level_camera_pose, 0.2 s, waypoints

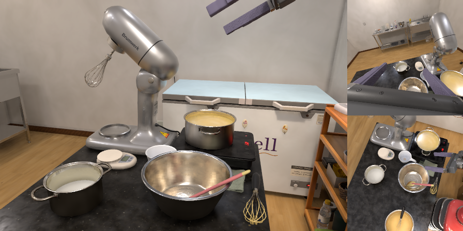R 117 -16 661, -82 50 26, 45 29 84, 128. Camera 1335, 0 33 94, 100 0 0
R529496415418550526545529584128

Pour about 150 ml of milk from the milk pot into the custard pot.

R529496415418550526545529584120
